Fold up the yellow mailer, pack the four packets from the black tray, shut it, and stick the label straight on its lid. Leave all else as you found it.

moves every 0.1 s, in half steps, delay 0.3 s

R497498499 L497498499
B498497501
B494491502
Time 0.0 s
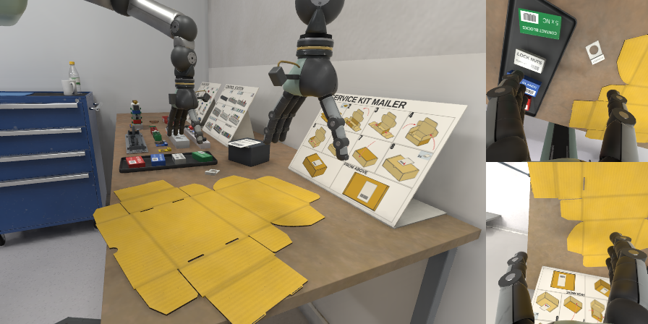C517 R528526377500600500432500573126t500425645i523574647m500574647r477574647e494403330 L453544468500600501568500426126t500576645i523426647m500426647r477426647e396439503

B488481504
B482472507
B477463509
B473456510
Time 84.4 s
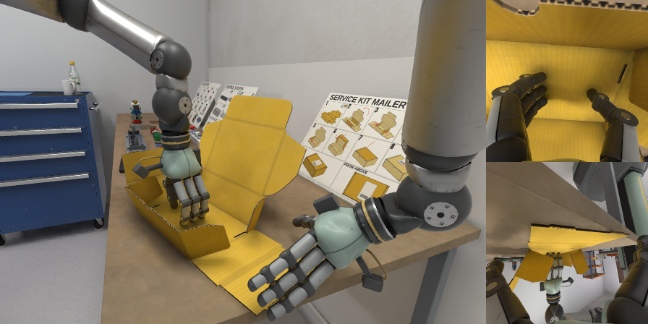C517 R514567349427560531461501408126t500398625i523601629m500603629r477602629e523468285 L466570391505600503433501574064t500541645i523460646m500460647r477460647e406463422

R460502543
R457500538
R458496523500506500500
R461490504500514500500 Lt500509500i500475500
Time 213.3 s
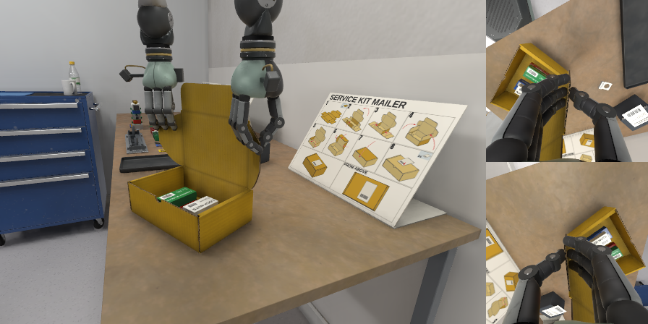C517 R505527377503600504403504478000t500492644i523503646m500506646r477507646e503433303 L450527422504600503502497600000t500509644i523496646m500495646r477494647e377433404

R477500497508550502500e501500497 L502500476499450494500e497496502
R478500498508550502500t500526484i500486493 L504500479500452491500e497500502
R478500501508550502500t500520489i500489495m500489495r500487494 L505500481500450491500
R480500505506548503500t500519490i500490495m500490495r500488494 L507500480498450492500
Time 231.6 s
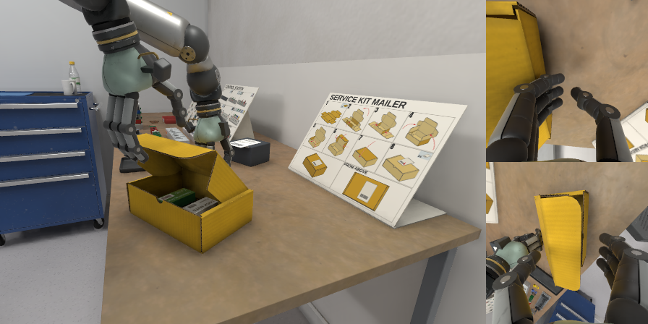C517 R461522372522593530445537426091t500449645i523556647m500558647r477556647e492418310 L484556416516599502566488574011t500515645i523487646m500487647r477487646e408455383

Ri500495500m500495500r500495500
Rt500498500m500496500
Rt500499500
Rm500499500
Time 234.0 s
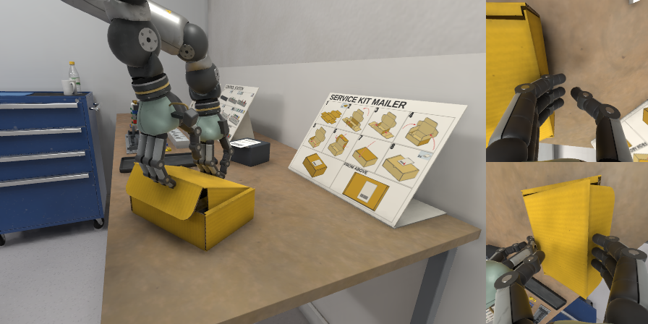C517 R468541383519595525443531424075t500455645i523548646m500548646r477548646e491431316 L484555417516599502565488575008t500515645i523489646m500490646r477489646e407454383

Ri500492501m500491501r500491501 Li500494502m500493502r500493502
Ri500491501m500490501r500490501 Li500493502m500492502
Rr500490501 Lr500493502
Ri500491500m500490500r500489500 Li500492502m500491502r500492502
Ri500490500m500489500r500489500
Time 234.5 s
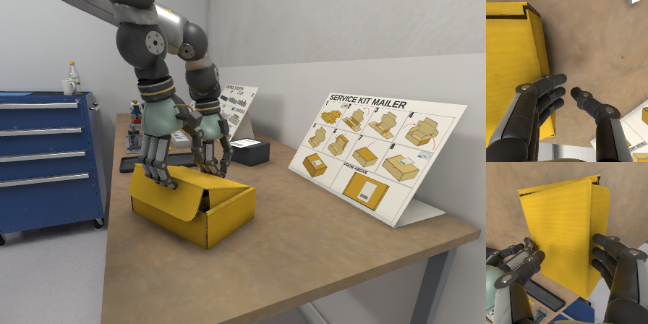C517 R468542384518596523443529423075t500455645i523548646m500548646r477548646e491432317 L484555417516599502565487575007t500515645i523490646m500490646r477489646e407454383

Rr500489500 Li500492502m500491502
Rr500489500 Li500492502m500491502r500493502
Ri500490499m500489499r500489500 Li500491502
Rt500506500i500508500m500508500r500508500 Lm500491502
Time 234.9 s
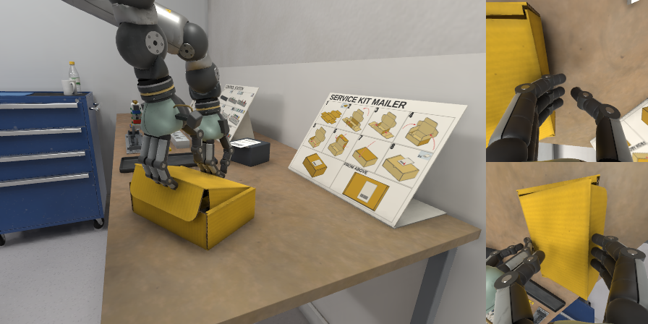C517 R468542384518596523443529423073t500455645i523546647m500546647r477546647e491433317 L484555417516599502565487575009t500515645i523489646m500489646r477488646e407454383

Rt500519500i500515499m500515499r500515499 Lm500491502
Ri500518498m500518498r500518498 Li500491502m500491502
Ri500517496m500517496r500518496 Lr500496501
Ri500513497m500513497r500514496
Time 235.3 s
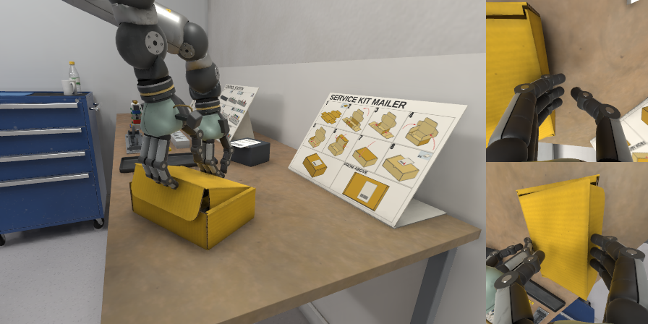C517 R468542384518596523443529423073t500455645i523546647m500546647r477547647e491433317 L484555417516599502565487575010t500515645i523488646m500488646r477486647e407454383

Ri500506500m500506500r500508499 Lr500501500
Ri500499502m500499502r500499502 Li500497501m500496501
Ri500494503m500494503r500494503 Lm500497501r500503499
Ri500490504m500489504r500491503 Li500498501m500498501
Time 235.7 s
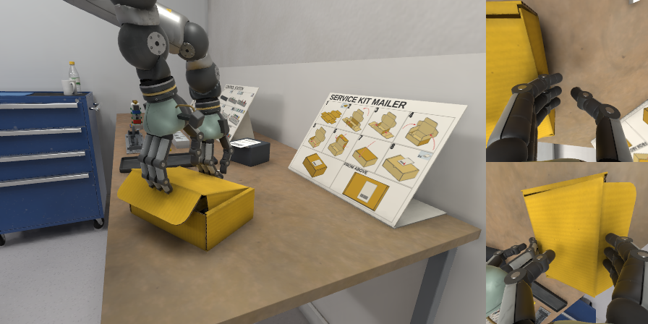C517 R469542385519595524443531424078t500473645i523568644m500569644r477570643e491433317 L484555417516599502565488575014t500515645i523483647m500483647r477483648e407454383

Rt500501500i500488505m500488505r500486505 Li500499501m500499501r500503499
Ri500487504m500488504r500485504 Li500499501
Ri500486504m500486504r500485504 Li500499501m500499501
Ri500488502m500487502r500486503 Li500499500
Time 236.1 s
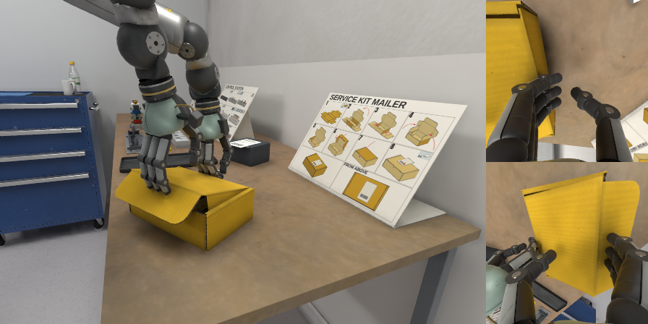C517 R469542385519595524443531424076t500474645i523567646m500568645r477569645e491432317 L483555416516599502565488575014t500515645i523484647m500484647r477485647e407454383

Ri500493500m500491501r500489502 Li500499500m500498500
Lm500498500
R500496500505500497500
R487490484513500490500
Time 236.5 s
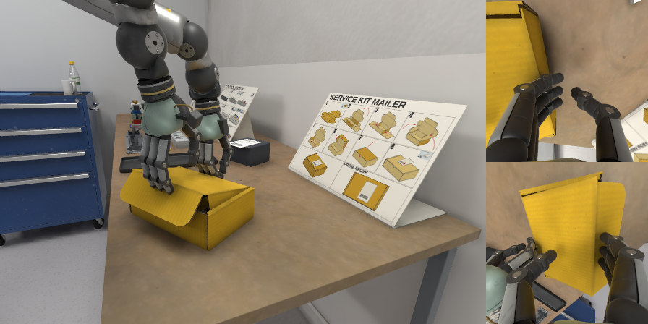C517 R469542384518595524443530424067t500474645i523559649m500559649r477560648e491432317 L483555416516599502565488575011t500515645i523486647m500486647r477487647e407454383

R471484468522498486500t500499500i500512497m500510496r500510496
R461486455526498481500i500512497m500514495r500513495 Li500498500
R463496450531498478500i500508498m500511497r500514496e472496523 Lm500497501
R465510451537498472500i500501500m500502500r500504499 Lr500499500
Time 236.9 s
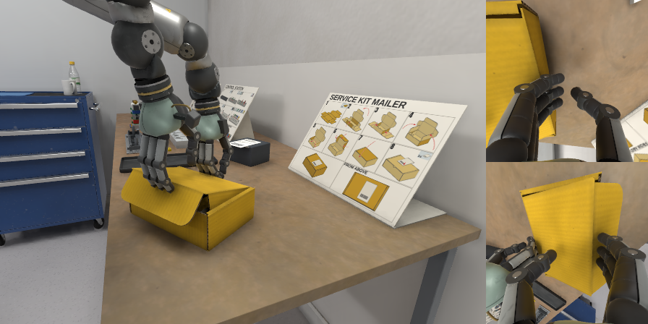C517 R468541383521594527444534425063t500474645i523555649m500556649r477556649e491432316 L483555416516599502566488575010t500515645i523487647m500487647r477487646e407454383

R469516458536500475500m500498501r500498501
R478508478522500486500i500498500m500497501
R491502491i500499500r500497501 Lr500498501
hold
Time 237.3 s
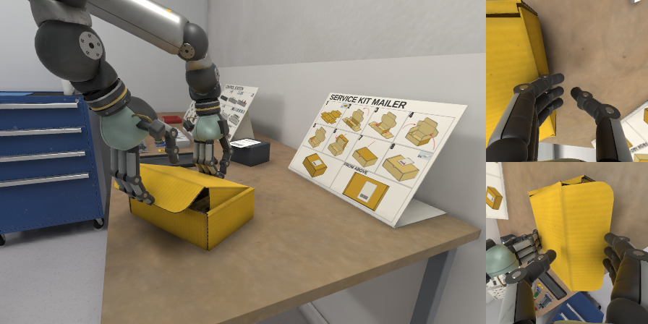C517 R460540374535580548453559435075t500474645i523565646m500567646r477568645e485431321 L483555416516599502565488575010t500515645i523487647m500487647r477488646e407454384

Lm500496501
Lr500498501
hold
R504502507502498499500 L497508499497494504500
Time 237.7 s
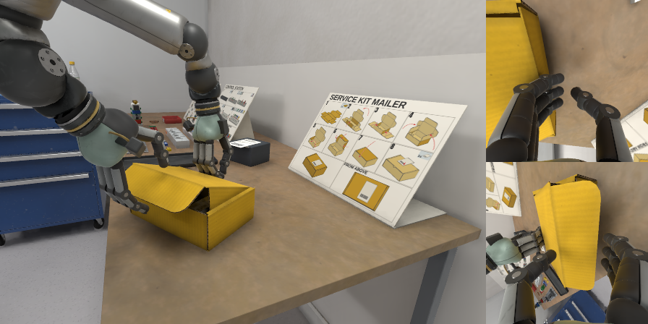C517 R458541371540573556457568441073t500474645i523564647m500564646r477565646e479435326 L483555416516599502565488575010t500515645i523487647m500487647r477488646e407454384

R514508517502496499500 L497510506491484509500
R522504522495496503500 L499506503492486507500i500500501e535562444
R522492522487498510500 L505496497498494501500i500501500
R518482524480498513500 L498494497m500499500r500501499
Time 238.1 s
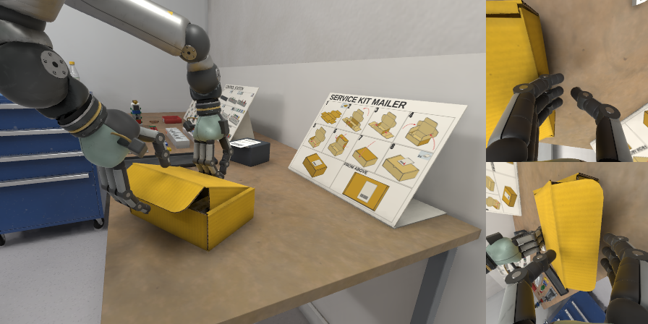C517 R459542372540573556458569441073t500473645i523564647m500564647r477565646e479435326 L483556417514599500563491577011t500515645i523486647m500487647r477487647e408455382

R515482526477498515500 Lm500502499
R515486531477500515500
R519494533480500513500 Lm500503500
R520502532482500512500t500502499 Lm500501500
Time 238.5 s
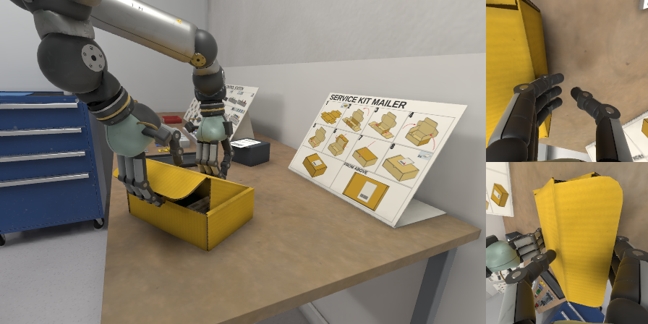C517 R464540377533581548454559433073t500473645i523564647m500564647r477565646e487432320 L484556417512599498559495580014t500515645i523486647m500484647r477487647e413463375

R520508532485500511500t500507497i500498501m500497501r500497501e501508502
R520512532489500509500t500513495i500495502m500494502r500494502e497510506 Lm500497501r500498501
R522516531491500508500t500518494i500491503m500490503r500490503 Li500495501r500497501
R522522531490502506500t500523492i500486504m500486504r500486504 Li500492502m500494502r500496502
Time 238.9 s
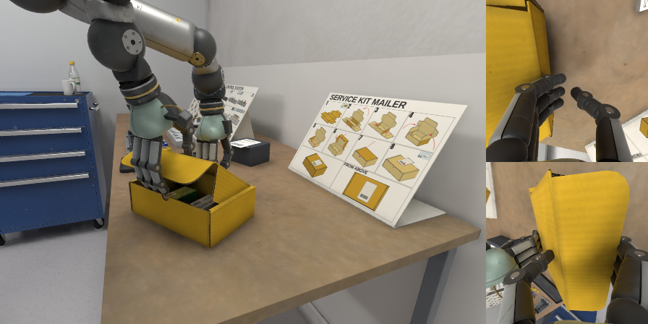C517 R467539384525590536450543425079t500471645i523567646m500567645r477567645e491430316 L484556418512599499559494580008t500515645i523490646m500490646r477489646e413462375

R522526531490502506500 Li500490503m500492502r500494502
R522528531490500506500t500503503i500494502m500495502r500495502 Li500487504m500490503r500492503
R521528529488500507500t500507503i500490502m500491502r500491502 L494518485497500502500i500485505m500487504r500490503
R516524521488502507500t500512503i500485503m500486503r500486503 Li500482505m500485504r500488503
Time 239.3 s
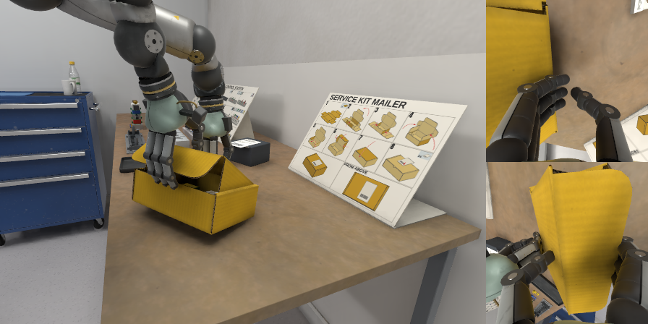C517 R471539389522592533449539424078t500473642i523569645m500569645r477569645e490430317 L484554418513599499559493580003t500515645i523495644m500494645r477493645e413462375

R509514511t500515502i500482504m500482504r500482504 Li500481506m500484505r500486504
Rt500520498i500482504m500482504r500482504 Li500480506m500483505r500486504
Rt500527493 Li500478506m500482505r500485504
Rt500527492i500484503m500483503r500483503 Li500478505m500481504r500484504
